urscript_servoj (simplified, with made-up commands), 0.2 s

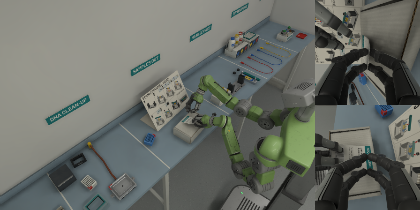R joints 0 40 36 38 86 -130 66, 680 -39 146, 10 62 -78, 99 -11 4, 0, tips 18 -6 146, 18 8 146, -18 5 146, -18 -9 146. L joints -33 -13 54 82 -2 -89 54, 607 -4 118, 83 0 -56, -56 0 -83, 0, tips 19 8 146, 18 -6 146, -18 -7 146, -18 6 146. Torso joints 676. Base. Camera 41 995 1429, 48 -52 -71, -76 -65 -5
right: servoj([-0.0055, 0.7037, 0.6340, 0.6591, 1.5079, -2.2660, 1.1499])
right: rq_move(255)
right: set_thumb([0.018, -0.006, 0.146])
right: set_index([0.018, 0.008, 0.146])
right: set_middle([-0.018, 0.005, 0.146])
right: set_ring([-0.018, -0.009, 0.146])
left: servoj([-0.5706, -0.2204, 0.9502, 1.4394, -0.0343, -1.5494, 0.9412])
left: rq_move(255)
left: set_thumb([0.019, 0.008, 0.146])
left: set_index([0.018, -0.006, 0.146])
left: set_middle([-0.018, -0.007, 0.146])
left: set_ring([-0.018, 0.006, 0.146])
set_torso([0.676])
set_base([0.000, 0.000, 0.0000])

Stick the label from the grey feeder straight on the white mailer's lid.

right: servoj([-0.0708, 0.6892, 0.5803, 0.6902, 1.4089, -2.1533, 1.1015])
right: set_thumb([0.018, -0.004, 0.145])
right: set_index([0.018, 0.007, 0.145])
right: set_middle([-0.018, 0.004, 0.145])
right: set_ring([-0.018, -0.007, 0.145])
left: servoj([-0.5697, -0.2188, 0.9629, 1.4164, 0.0092, -1.6017, 0.9556])
left: set_index([0.018, -0.007, 0.146])
left: set_middle([-0.018, -0.006, 0.146])
left: set_ring([-0.018, 0.005, 0.146])
set_base([0.000, 0.000, 0.0001])
